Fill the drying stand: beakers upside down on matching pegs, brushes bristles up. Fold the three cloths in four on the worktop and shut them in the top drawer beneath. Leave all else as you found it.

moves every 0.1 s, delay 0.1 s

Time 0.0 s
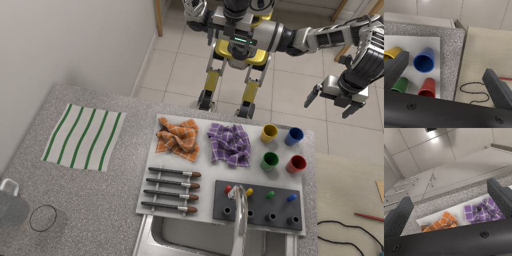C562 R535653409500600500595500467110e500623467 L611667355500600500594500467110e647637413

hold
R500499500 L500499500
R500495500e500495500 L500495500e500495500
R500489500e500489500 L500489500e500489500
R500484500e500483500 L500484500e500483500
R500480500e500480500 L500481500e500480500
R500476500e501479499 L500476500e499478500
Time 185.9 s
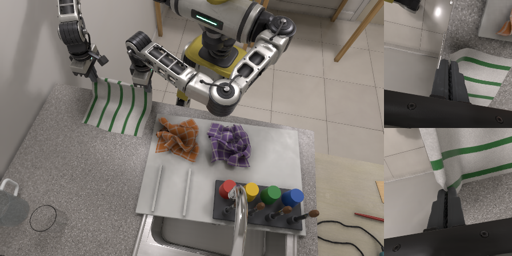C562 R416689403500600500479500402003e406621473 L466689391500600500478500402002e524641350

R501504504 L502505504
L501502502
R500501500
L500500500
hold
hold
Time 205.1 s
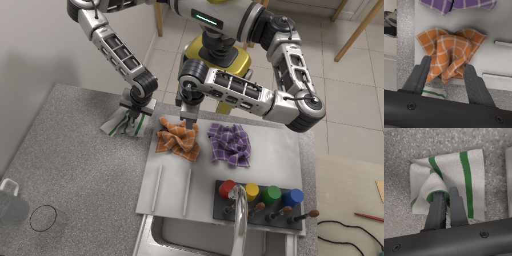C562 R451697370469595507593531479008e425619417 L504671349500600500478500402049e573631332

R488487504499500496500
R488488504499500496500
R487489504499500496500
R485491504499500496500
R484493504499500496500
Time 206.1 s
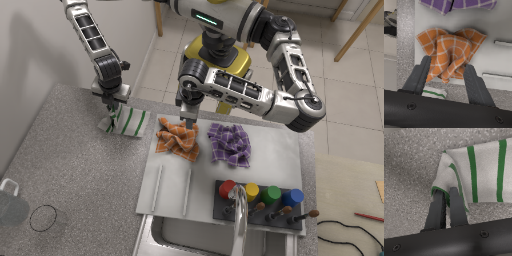C562 R434689373485599504597515479008e413617435 L504671350500600500478500402049e573631332

R483502505499501496500
R484504505498501495500
R484506505498500495500
R484506505499500495500
R484506504499500495500
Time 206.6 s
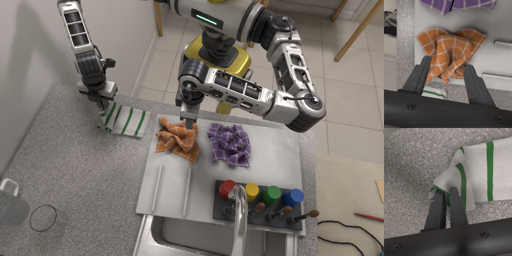C562 R425691376494600501597506478008e409621443 L504671350500600500478500402049e573631332

R484507504499500496500
R485508505499500497500
R488509504499500498500
R489509503
R490511503
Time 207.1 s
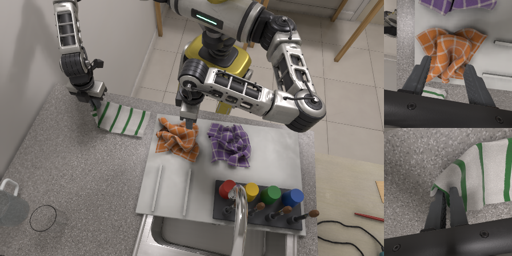C562 R417695377500600500598500478008e407625447 L504671350500600500478500402049e573631332

R491512503
R491511502500500500500
R491511502
R492511502
R494510502
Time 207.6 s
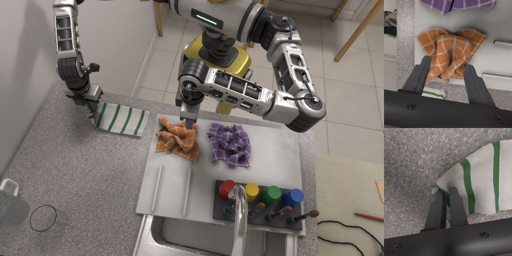C562 R413702378500600500598500478008e406628448 L504671349500600500478500402049e573631332

R496509502
R497509501
R497507500
R498506500
R499504500
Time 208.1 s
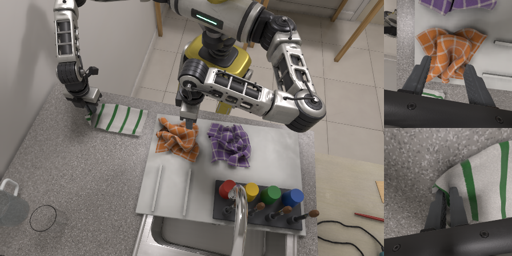C562 R411706379500600500598500478008e406630448 L504671349500600500478500402049e573631332

R499503500
hold
hold
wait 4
R500500500500500500529
hold
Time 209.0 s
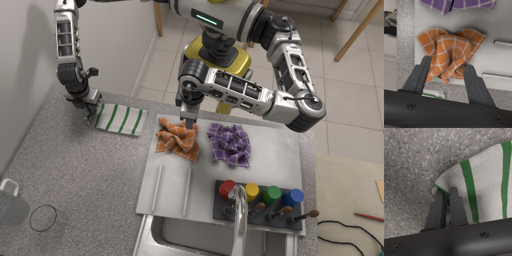C562 R411707379500600500598500478016e406630447 L504671350500600500478500402049e573631332

hold
hold
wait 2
R500498500 L497501501
R499495501 L492503502
R498491501 L486506504
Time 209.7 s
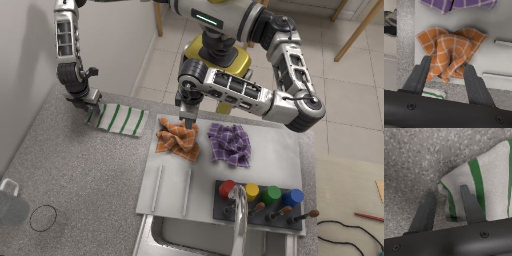C562 R410706379500600500598500478037e406630448 L502672350500600500478500402049e571631332

R497488501e500493503 L480507506500500500497
R497485501500501500500e501490501 L474509507
R498482500500503500507 L470511508
R501480499500507500500 L469512509
R503479498500510499515 L468511509500500501496
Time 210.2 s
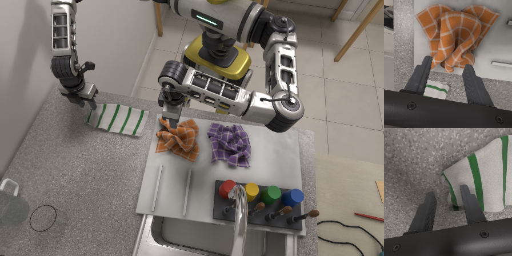C562 R410697379500600500596500473044e406626449 L488677353500600500478500402046e557633334

R504478498500513500500 L468512509
R505478497500514500506 L469512509e470502511
R506480497500514500500 L473510508e476500510
R505482498500512500500 L478508506
R504487498500508500500 L484506504
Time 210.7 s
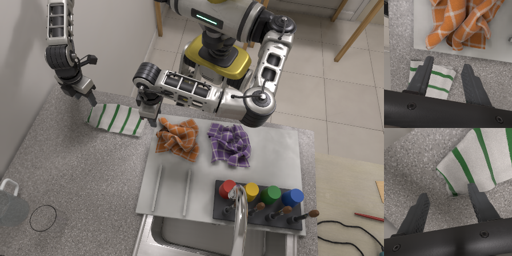C562 R412686378500600500587500450058e407620449 L473683357500600500478500402042e542634339

R503492499500505500500 L490504503500500500497
R501496499500503500500 L496502501500500500497
R500499500500501500503
hold
hold
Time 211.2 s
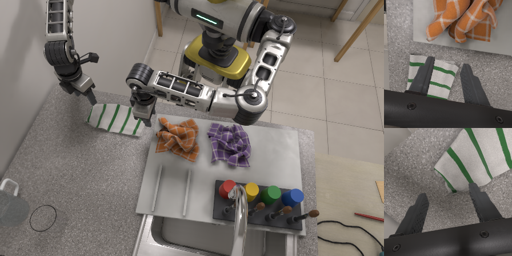C562 R413684378500600500584500446061e408620449 L470684357500600500478500402039e540635340

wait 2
R500501499500502500500 L499500500
R500502499500504500497 L498502500
R499504498500508500500 L496504500499500500500
R498505498500512500500 L495505499
R498506497500515500500 L494506499
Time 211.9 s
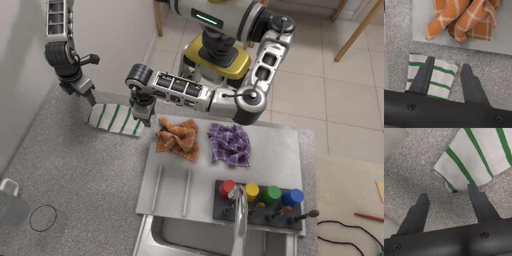C562 R413685377500600500579500439058e408620448 L469685357500600500478500402039e538635340

R498507497499516500495 L493508499499500500500
R497508497499517499500 L493508499
R497508497499517499500 L493507499
R498507496500517500500 L493507499499500501500
R498507497500517500496 L493508500
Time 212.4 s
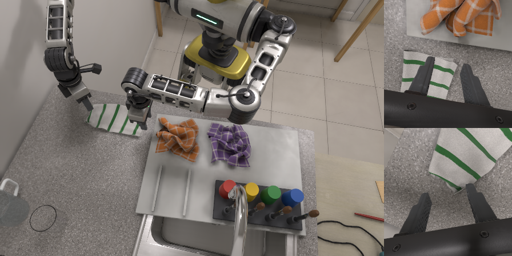C562 R411689375501600499556499417053e408622446 L465689356500600499478499402039e535637342

R498507497499517500500 L493508499
R497508497499516500500 L493507499
R497507497499516500500 L493507500499500500500
R498507497500517500495e502498496 L493508499
R498507496500517500500 L493508499
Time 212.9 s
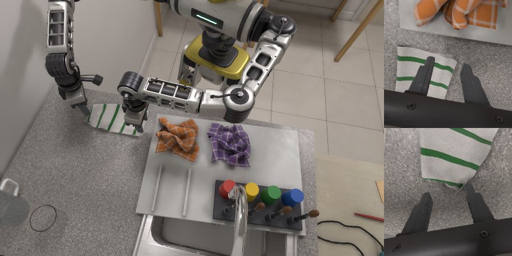C562 R410693373500600498528498404043e408623445 L461693356500600497478497402039e532639344

R498507496499517500500 L493507499499500501500
R497507497499517500500 L493507499
R497508497499517500496 L493508499
R498508497500516500500 L493508499499500500500
R498508497500515500500 L494508499
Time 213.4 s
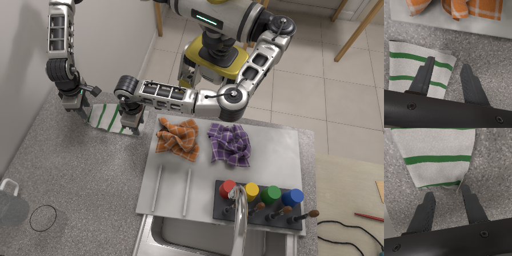C562 R409697371500600497496497400040e409624443 L458697355499600496478496402039e529642346

R498509497499512500500 L495509499
R499511498499509500500 L496511500
R499513499500505500500 L497513500
R499513499 L499514500
R500512500 L500512500e499503501
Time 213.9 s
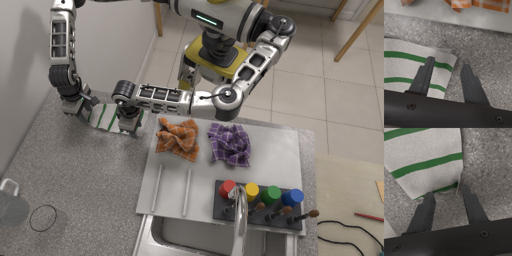C562 R408703370499600497478497402040e409627441 L455703355499600495478495402039e527645348

R500511501500500500500 L500510500
R500508500 L500508500
R500506500 L500506500
R500503500500500500497 L500503500
R500502500500500500496 L500502500
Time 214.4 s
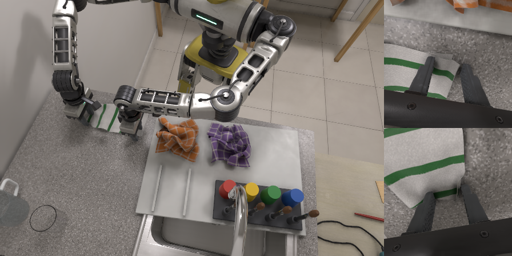C562 R408707370499600497478497402040e409628440 L455708354499600495478495402040e527646348

R500501500
R500501500500500500503
hold
hold
hold
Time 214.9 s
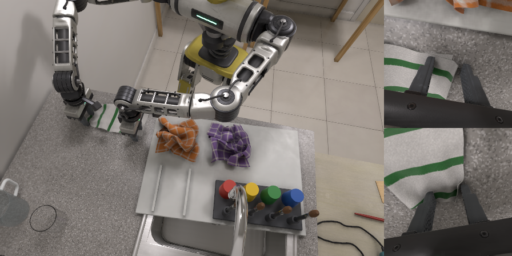C562 R408708370499600497478497402039e409629440 L455708354499600495478495402039e527646348

hold
R500500500500500500493 L500501500500500500492
hold
hold
hold
R500501500500500500493 L500501500499500500493
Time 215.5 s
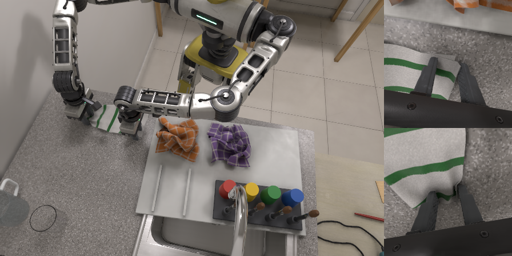C562 R408708370499600497478497402032e409628440 L455708355499600495478495402031e527646348

hold
R500500501
hold
R500501500500500500494 L500501501500500500494
R500501500
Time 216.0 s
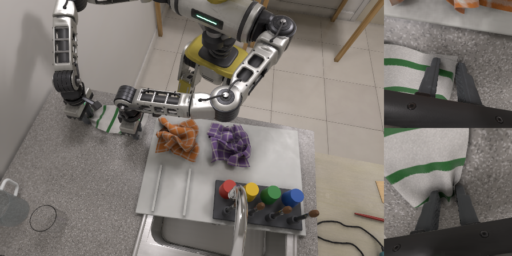C562 R408708371499600497478497402019e409629440 L455708355499600495478495403018e527646348

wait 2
R500500500500500500494 L500501500500500500494
hold
L500501500
hold
R500500500499500500496 L500501500500500500495
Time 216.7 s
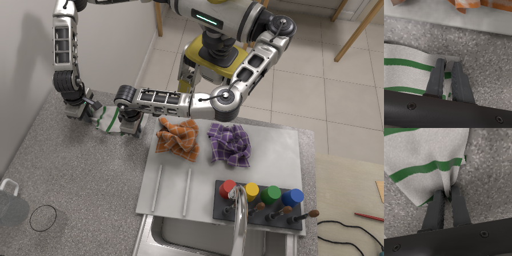C562 R408708371499600497478497402013e409628440 L455708355499600495478495403013e527646348

hold
R500501500500500500497 L501501501
R500501500
R500501500500500500505
R500501500500500500495 L500501500500500500495
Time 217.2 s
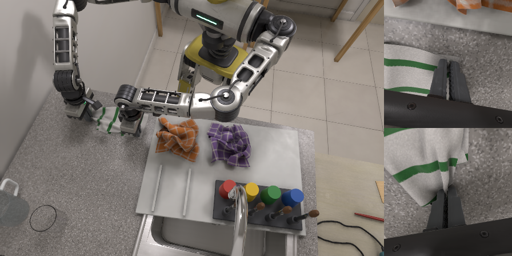C562 R408708371499600496478496402007e409628441 L456708355499600494478494403006e527646348

hold
R500500501
hold
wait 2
R499499499 L500500500501500500500
R499496499 L501497501
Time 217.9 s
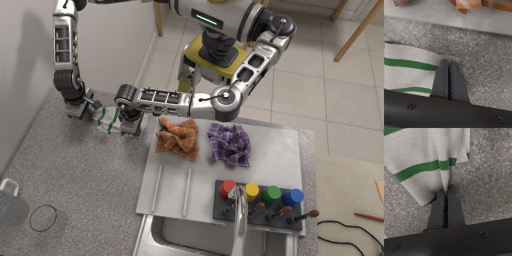C562 R408707371499600497478496402003e408628441 L456708355499600494478494403003e527646348

R499492499501500500500 L502493502501500500500
R499489499 L502489502501500499500
R498486497501500500500 L503485502502500499500
R498484497501500499500 L503483503
R498482497501500499500 L503482503502500500500
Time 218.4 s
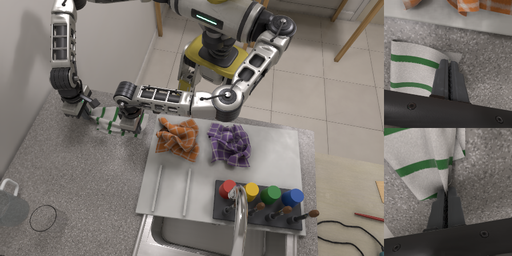C562 R408702370499600498478498402003e409626440 L457702356499600497478497402003e528643347

R498482498501500500500 L502482503502500499500
R498481498501500500500 L502481502
R499478498501500500500 L502478502501500499500
R500475499e503486499 L502475500e501485499
R500473499e502490499 L501473499e500483499
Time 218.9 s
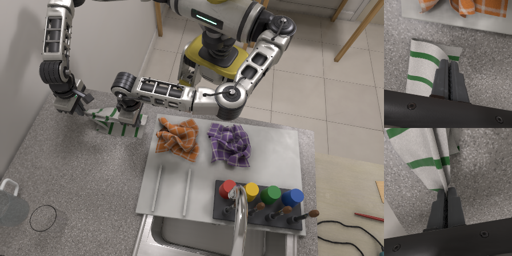C562 R407691369500600500478500402003e410621440 L458691358500600500478500402003e529638346

R500472499e503488501 L500473499e500484500
R499473500 L500472500
R499472500 L500471499
R499472499 L500472498
R499472497 L500473497
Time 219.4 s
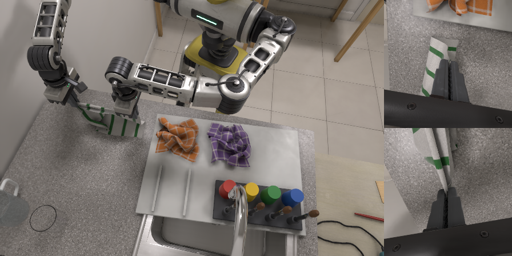C562 R407676369500600500478500402003e412615441 L458676357500600500478500402003e528630347

R499472495 L499472496
R499472494 L499472494
R498472493 L499473493
R498472492 L499473493
R498473493 L498473493
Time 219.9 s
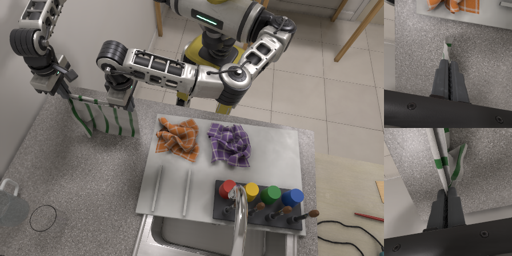C562 R407660366500600500479500402003e415610437 L457660354500600500478500402003e527622349

R498476494 L498475493
R498479494 L499479494
R499485495 L499485496
R499491497 L500491497500500500500
R499496499
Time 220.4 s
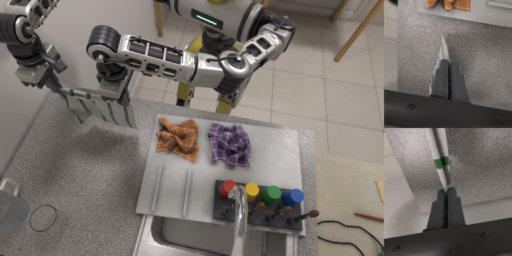C562 R406649362500600500479500402003e419607432 L457649351500600500478500402003e525617353

hold
L500500500
hold
hold
hold
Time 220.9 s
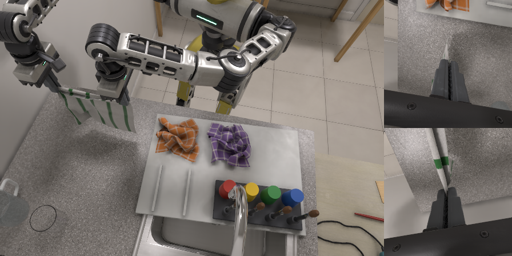C562 R406649362500600500479500402003e419607432 L457649351500600500478500402003e525617353

hold
hold
hold
hold
hold
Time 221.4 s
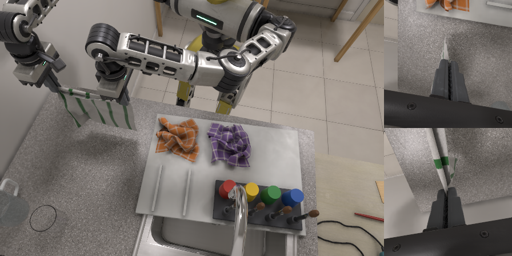C562 R406649362500600500479500402003e419607432 L457649351500600500478500402003e525617353

hold
hold
hold
hold
hold
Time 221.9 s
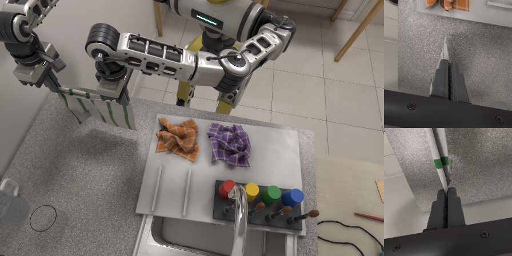C562 R406649362500600500479500402003e419607432 L457649351500600500478500402003e525617353

hold
hold
hold
hold
hold
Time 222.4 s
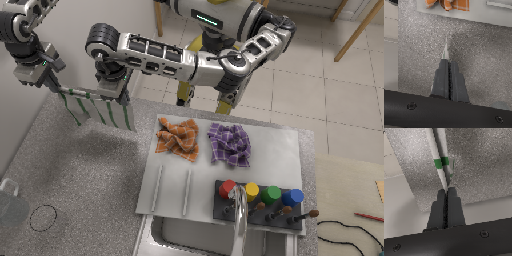C562 R406649362500600500479500402003e419607432 L457649351500600500478500402003e525617353

hold
hold
hold
hold
hold
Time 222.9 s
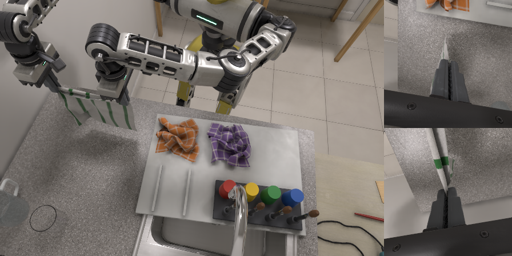C562 R406649362500600500479500402003e419607432 L457649351500600500478500402003e525617353

hold
R500502502 L501502501
R501504503 L501505502e502499498
R501508506 L501508505
R502512508 L502511508
R503515510e494500513 L503515510
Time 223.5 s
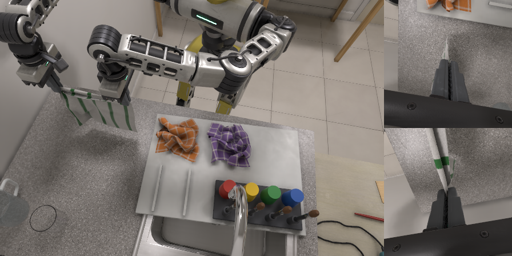C562 R407652365500600500479500402003e417608435 L457652353500600500478500402003e526618351

R503516512e493501515 L504517512
R504516514 L505517514
R504517516 L505517515
R504517517 L504516516
R504516516 L505516517
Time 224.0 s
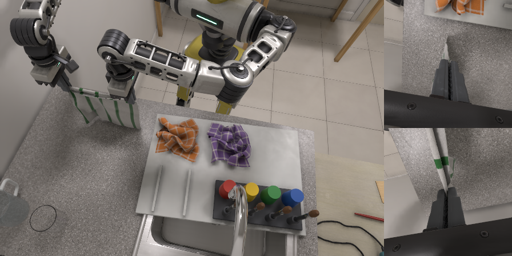C562 R408661372500600500478500402003e412610445 L459661361500600500478500402003e528623348

R505516517 L505516517
R505516517 L505517517
R504516517 L505516517
R504516517 L505516517
R504516517 L505516516
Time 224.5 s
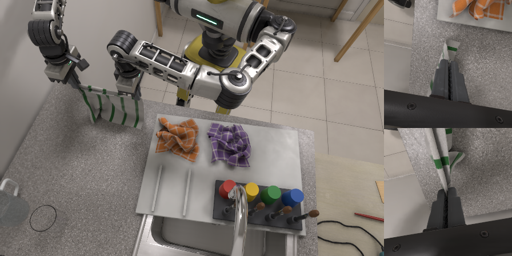C562 R410670382500600500479500402003e408613454 L461670371500600500478500402003e528628347

R505516517 L505516516
R505515516 L505516516
R504515516 L505515516
R504514516 L505514516e497504502
R504514516e499504515 L504514516
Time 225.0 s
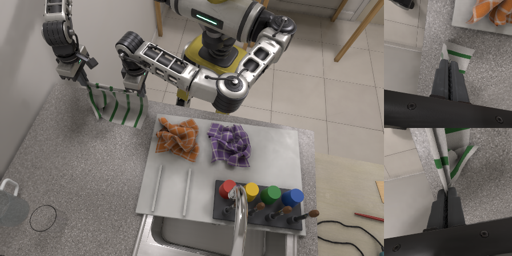C562 R412678391500600500479500402003e406618463 L463678379500600500478500402003e527632347

R504514516 L504514516
R504514516 L505514516
R505514516 L505514516
R504514516 L505514516
R504513515 L504513514
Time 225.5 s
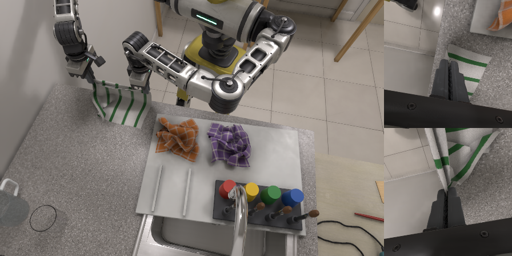C562 R414686400500600500478500402003e405621471 L465686388500600500478500402003e525636349

R503511512 L503511512
R502508508 L503508509
R501505506 L502505505
L501502502
hold
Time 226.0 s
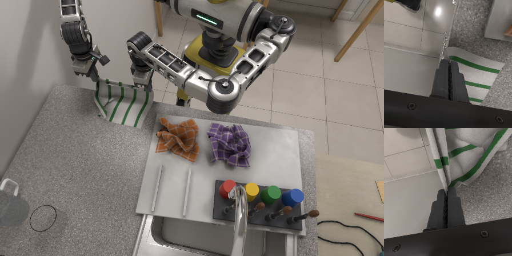C562 R415690404500600500478500402003e405623475 L466690393500600500478500402003e524638350

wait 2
R499497498 L500497498
R499493495499500500500 L499493495499500500500
R498486490498500501500 L498487489498500501500
R496481486497500501500 L497481485497500501500
R495476482496500501500 L497476482496500501500
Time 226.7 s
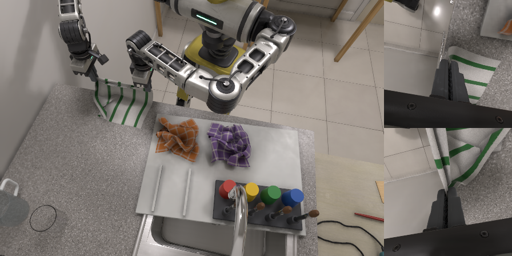C562 R415686401499600498478498402003e405621473 L465686389499600498478498402003e525634349

R495474481496500501500e502487490 L496474481495500501500
R495472480496500501500 L496473480496500501500
R495473480496500501500 L497473479496500500500
R495473479496500502500 L496473479495500501500
R494474478495500502500 L495475479495500501500e505480500
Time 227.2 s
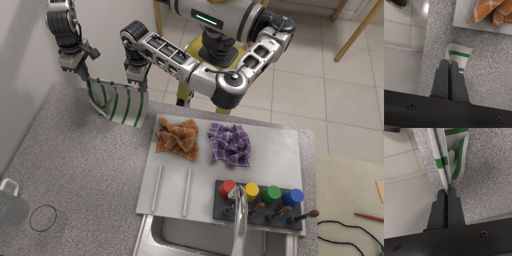C562 R413671390498600490479490403003e407615466 L464671379498600490478490403003e527626348

R494477476495500502500 L495476476495500501500e505482500
R493479474495500502500 L494478474495500501500
R492481472495500501500 L493481472495500501500
R492482471494500501500 L493482471494499501500
R492482471494500502500 L493482470494499502500
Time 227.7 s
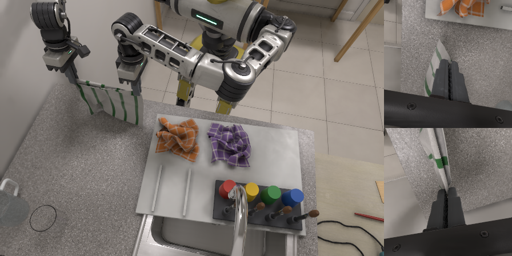C562 R410659376496598481479481404003e409611457 L461659365496598481478481404003e529618349

R492482471494500502500 L493483470494500502500
R492483471494501502500 L493484471494500501500
R492485471495501502500e507492481 L492485471494500501500
R492489472495500502500 L492488471495500501500
R492492473495500502500 L493492472495500501500
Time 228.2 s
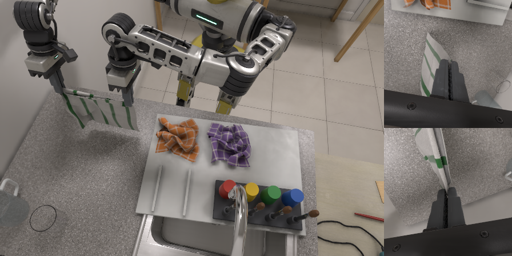C562 R407650360494596472479471407003e413607446 L458650349494596471479471407002e530614350

R492496473495500502500 L492497473495500501500
R492499473496500501500 L492500473495500501500
R492501473496500501500 L493501473496500501500
R492501474496500502500 L493502474496500501500
R493502478497500502500 L493503477496500501500
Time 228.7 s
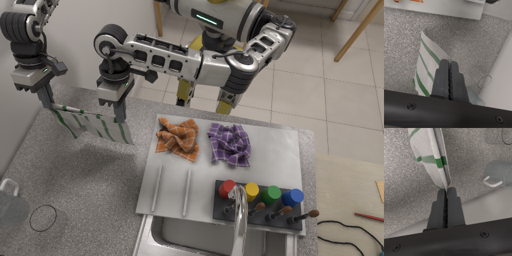C562 R404649345492593464480464409003e416609434 L455649334492593465480464409002e529614350

R495503483497500501500 L495505482497500501500e499500501
R497506491 L497508490
R499509499500500500500 L499510498
R501512505501500500500 L501512505501500500500
R502513509502500500500 L503514509502500499500
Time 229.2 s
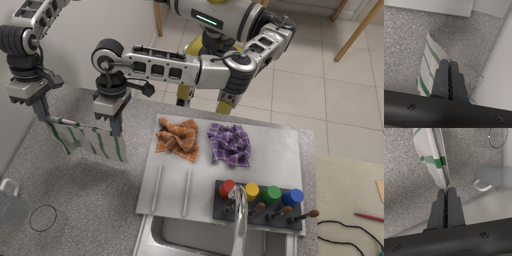C562 R402652339492592462480461410003e417612431 L453652328491592462480461410002e529616350

R503514512502500499500 L504515511502500499500
R503515514502500499500 L504515513502500499500
R504516516503500499500 L504517516503500499500
R504517517503500499500e494501513 L505517518503500499500
R505517518503500499500e495499514 L506517518503500499500
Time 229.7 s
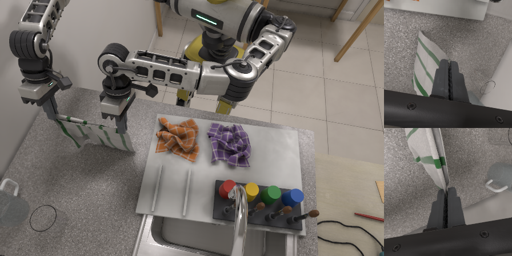C562 R404661347493594466480466408003e413613438 L455661335492594466479465408002e530620347

R505516519504500499500e495502513 L506517517504500499500
R505517519504500499500e495503512 L505518518504500498500
R504518518504500499500e495504512 L505518518504500498500
R504518518503500499500 L505517518503500499500
R505517518503500499500 L505517518503500499500
